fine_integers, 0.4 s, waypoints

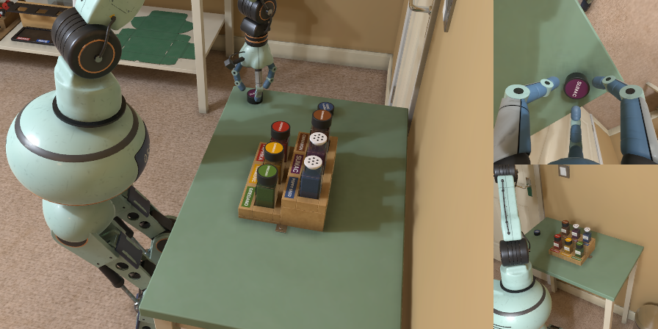R 342 235 38, -1 0 -100, -15 99 0, 59, tips 0 -37 147, 32 19 147, -33 19 146. Base. Camera 318 -1093 954, 0 74 -67, 100 0 0
34241,23509,3767,2370,-31264,-33,5869,0,-3681,14670,3202,1873,14691,-3293,1922,14638,0,0,0

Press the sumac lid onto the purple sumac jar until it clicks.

34190,23623,2207,2371,-31278,-44,4505,0,-2914,14668,2479,1444,14690,-2701,1621,14636,0,1,0
